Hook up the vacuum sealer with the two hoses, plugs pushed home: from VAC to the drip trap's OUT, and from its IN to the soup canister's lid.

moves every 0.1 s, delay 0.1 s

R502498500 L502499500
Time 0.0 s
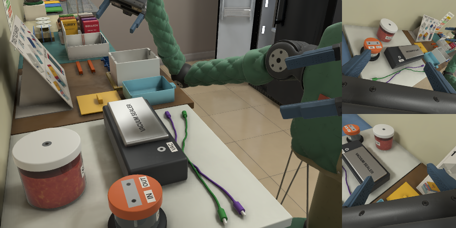C528 R453560512460549423409467525110e514641604 L545552368415536539529470591110e634636292

R503500499501500500500 L501501501499501499500
R504503498503500499491 L500504501497502498491
R507508496507500498500 L499509502493504497500
R510512493511500497481 L498516503489507494490
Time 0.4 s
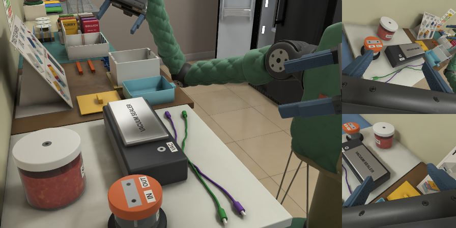C528 R454561511461552424409467524110e514640605 L544554369417539540531472591101e634636292

R515518490516500496500 L496523505485510491500
R518523488519500494491 L495529506481513489491
R520527488522500493500 L494533507478515487500
R521528488523501492490 L494535507477515486490
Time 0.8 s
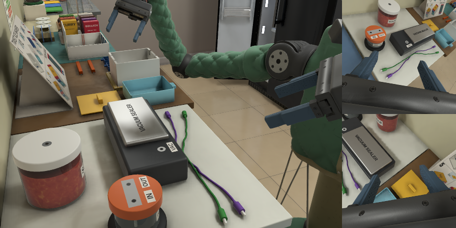C528 R459570507465571438407469517082e515631610 L542564371430559540542489590082e633631291

R522528488523501491500 L494535507477515486500
R523528487523501491491 L493535506477515486491e492465494
R523527488523500491500 L494533505477515486500e502447488
R524527488524500491490 L494533503476515486490e500441490
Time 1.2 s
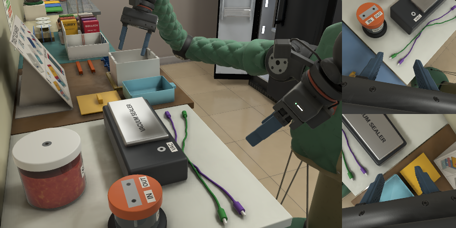C528 R468583502474590466403476509063e515610616 L538579374452582530560506580063e628621290

R524525489523499491500 L495532503477515486500e494445495
R524526489522499492500 L493532504477516487500e489441500
R524526490522499492491 L493531503477515487491
R526525490522499493500 L493531503477515487500e483436508
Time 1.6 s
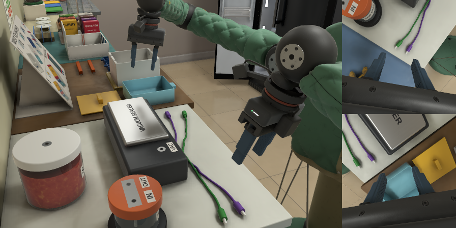C528 R477594498485599497401485502045e517575618 L535593375474596508578516560045e627596287

R528525490523498494492 L492532503477516486492e481425513
R530526491522497496500 L493530501476516486500e479418519
R534527493521497497500 L493530503476516486500e470428527
R537529494520498497500 L492529503477515487500e467433534
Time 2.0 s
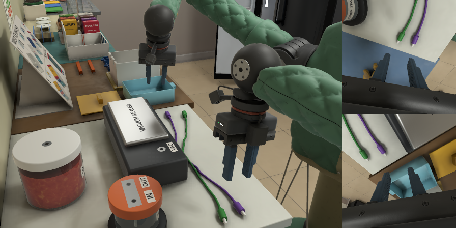C528 R488605494492596528400493495036e515540605 L531607377493598480592514536036e619569292

R538526496517499498500 L492525502479514488500e467437538
R537523497514499498500 L494522502481512489500e468444540
R533519498511499498500 L495517502485510491500e471453539
R527515499508499498500 L496512501489508494500e477470531
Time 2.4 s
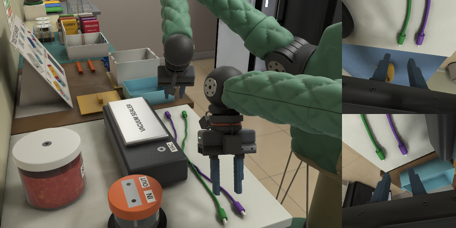C528 R502617493494586550400498492036e509521584 L528617377503588453599505515036e606542307

R521511499506500499500 L497508501492506496500
R514506499504500499500 L499506501494504497500
R508502499 L500503500
hold
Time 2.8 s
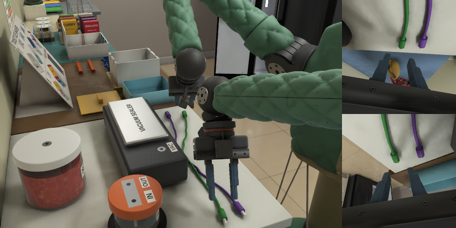C528 R510621492495582557400500492036e506515572 L526621377504582443600500507036e600534316

R502499500500500500500
hold
hold
L501499500
hold
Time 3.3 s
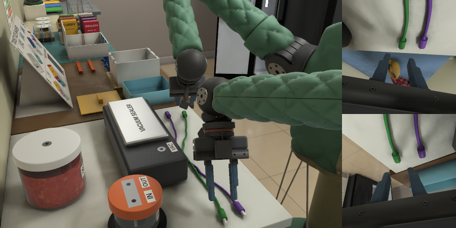C528 R510621492495582557400500492036e505515571 L526621378504582443600500507036e599534316

R502497500 L502498500
hold
L502498500
hold
hold
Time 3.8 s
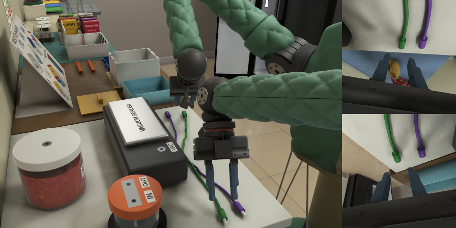C528 R510621492495582557400500492036e506515571 L526621378504582443600500507036e599534316

R502501500 L501501500
R502505500 L502505500
R502511500 L502511500500499500500
R501515499 L502515499
R501516499 L501516499499499500500
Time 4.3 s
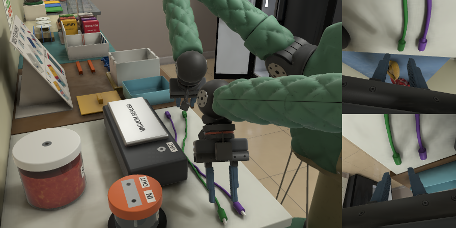C528 R510624492495582557400500492036e504516570 L527624378504582443600500508036e598535316

R501515500 L501515500499499500500
R501513500 L502513501
R501510500500501501500 L502510500500499500500
R502506500 L502506499
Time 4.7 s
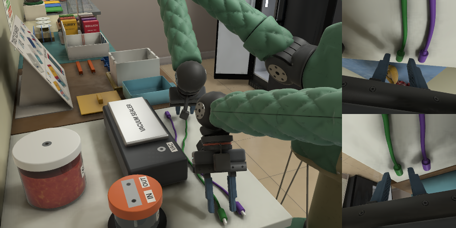C528 R510631492495582557400500492036e501518567 L527630378505582442600500509036e595539316

R502503500 L502503499
L502501500
hold
hold
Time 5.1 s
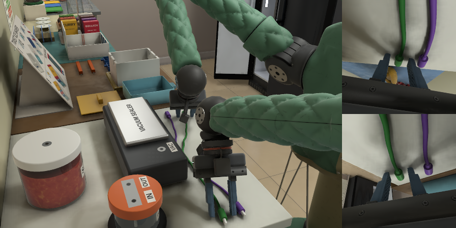C528 R510633492495582558400499493036e500518565 L527633378506581442600500509036e595540316

R501499500500500500464 L501499500500500500464
hold
hold
hold
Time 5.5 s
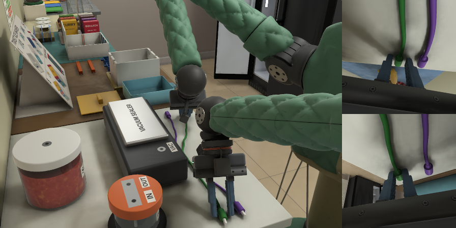C528 R510633492495582558400500493015e500518565 L527633378506581442600500510016e594540316

hold
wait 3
R501495500e498504501 L501495500
R500488499e500502504 L501491500
R498477497499500500500e506496507 L501486500501499501500
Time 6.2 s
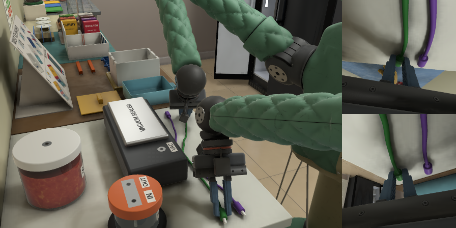C528 R510632492495582557400500493015e500518566 L527632378506581442600500509015e594540316

R494467493498500499500e510491507 L501482499502498502500
R487460486497500499500e510491506 L500479499505498503500
R478455478496501498500e508492501 L498477498507497504500
R470459470493502497500 L495478497510495506500
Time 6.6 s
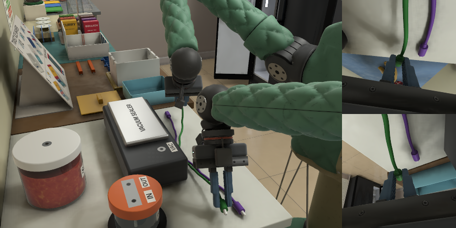C528 R506619488497584555400501492015e505516570 L526625377505584446599502512015e598537315

R465464464491502495500 L493479495512493508500e520504484
R464471460487502495500 L490480494515492510500e524508480
R467477459484502494500 L488479493518491511500e526513478
R474483462480503494500 L484478492520490512500
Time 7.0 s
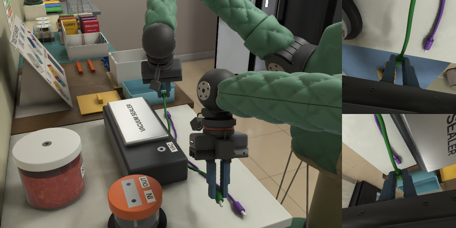C528 R492605473504591542400507495015e505514569 L523617375499593463597510523015e607538308

R482486464477503494500 L481476491522489513500
R494489471475503495500 L478477490521489513500
R503490475473503495500 L476476489521489514500
R511490477471502496500 L473476491521489514500
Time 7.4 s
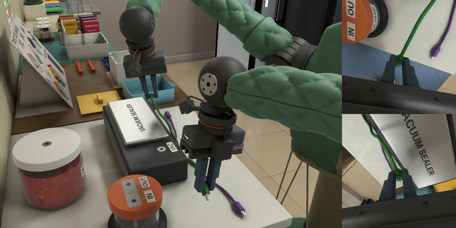C528 R485600460514598511401514496015e503522574 L514608372485598490589517541015e619545299

R514491477472500497500 L472477493521489513500e512523487
R513492473472498498500 L469479494521488513500e508523489
R509495468473497499500 L469481496521488514500e504525491
R504497462474496500500 L469485500521488514500e501527492
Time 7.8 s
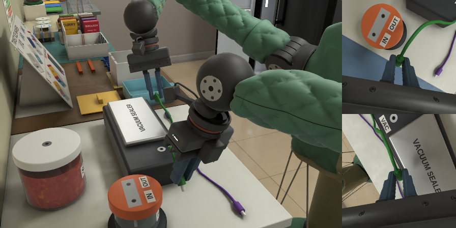C528 R490597449518594472402515489015e503536588 L502599369467593514577518561015e626553293

R500499458474494500500 L468488502521488514500e499528493
R498502455474493501500 L468491505521488514500e496527495
R499504456475493501500 L469494507520489514500
R503506460478493501500 L471496509518490513500
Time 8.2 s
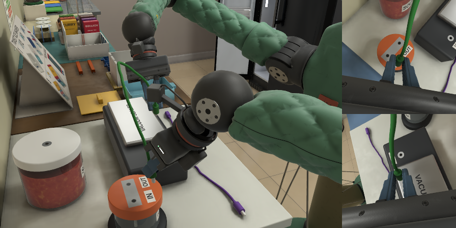C528 R489597432521579443403509476015e499545589 L488595370446578532563511577015e627563290

R506506467481493501500 L475497510515491511500
R507506473484495500500 L479498510512493508500
R506506478487497500500 L484499509510495507500
R504505484492498499500 L490499506506496505500
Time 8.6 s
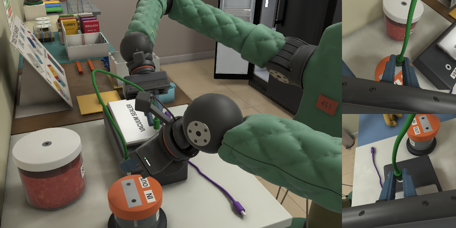C528 R490600419526563427406501467015e493552585 L477594373433563540552502585015e624571290

R503503489495498500500 L495499504504497503500
R502500495498499500500
hold
hold
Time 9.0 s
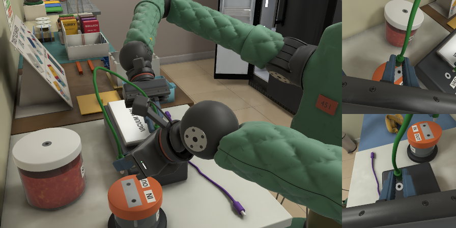C528 R491601415528558423406499465015e491555583 L475595375429558540549500587015e623573290

hold
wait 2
R503502501e496505496 L502502501
R504506502e496507497 L503505502
R506511503 L505511504500500501500
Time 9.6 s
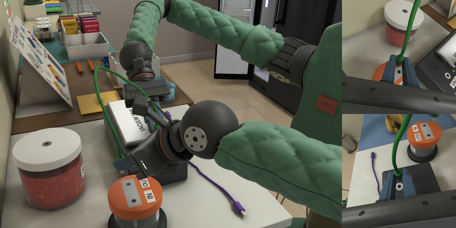C528 R491602416528558423406500465015e491555583 L475595375429558540549500587015e623573290

R507514504e498501497 L506514505
R507515504e498498496 L506515505
R505513502501500499500e497497494 L504513503
R503510501e496499493 L503510501
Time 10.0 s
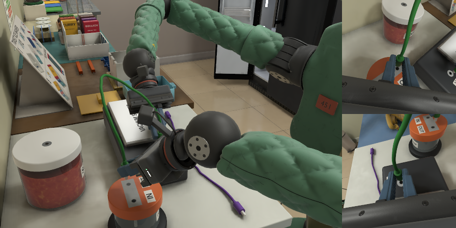C528 R493608417528558423406499465015e491556584 L476601377429558540549500587015e624576289

R501508500500500500500 L502509500
R501505500 L501505500
R502506500 L501505500
R502507500 L501506500e496504501
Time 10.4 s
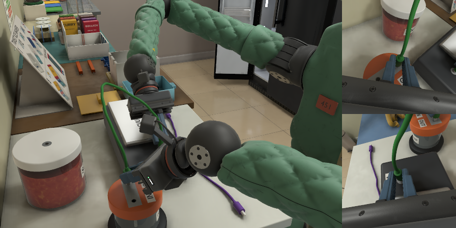C528 R493611417528557423406500465015e491556583 L477604377429557540549500587015e624578289

R502507499 L501507500e496504501
R502506499 Le495502502
hold
hold
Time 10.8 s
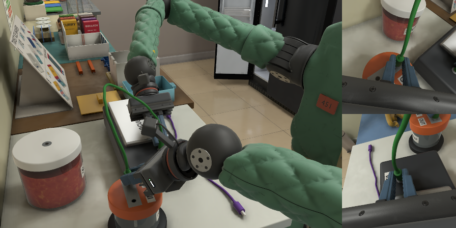C528 R493612417528557423406500466015e491557583 L477605377428557540549501587015e624578289

hold
R502507499
R502509499 L500504500
R502511499 L500506500
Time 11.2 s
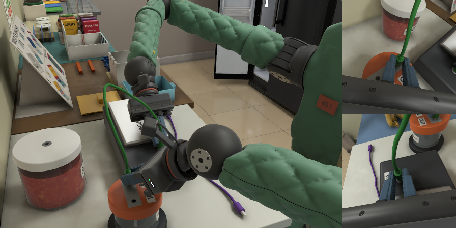C528 R493613417528556422406500465015e491557583 L477605377428557540549501587015e624578289

R502511499 L500509500
R502512499 L500511500
R502514499 L500513500
L500514500
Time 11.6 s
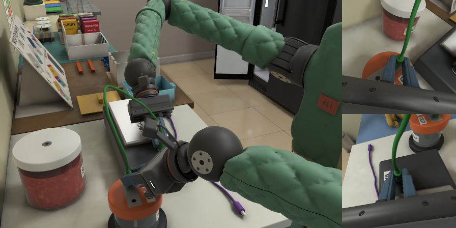C528 R493613417528556422406499465015e490558583 L477606377428556541549501587015e624579289

L500513500
hold
hold
R502506499502500500500 L500506500499500499500
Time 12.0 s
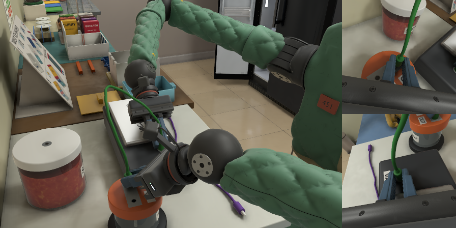C528 R493614417529555421406500466015e490559583 L477607377427555541549501587015e624580289

R502501500501500500500 L501501500500500500500
R502500500 L501500500
R502500500501500501517 L501500500499500500517
L501500500499500500500
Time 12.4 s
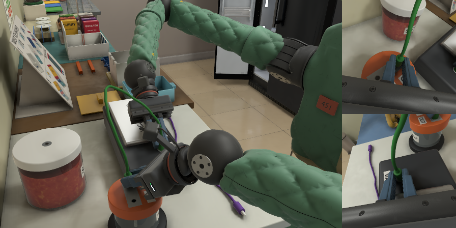C528 R493614417529555421406500466015e490560584 L477607377428555541550500587015e624580288

hold
hold
hold
R503498500500500500500
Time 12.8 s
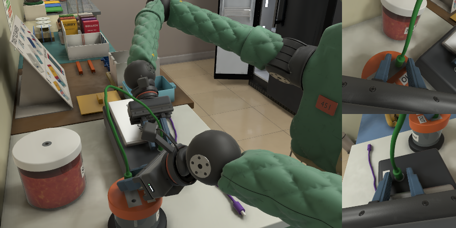C528 R493614417529555422406500466032e491559584 L477607377428556541550501587032e624580289

R502498501 L503498500
R500494503 L504496498
R499489505 L506493497
R499478509 L511490495
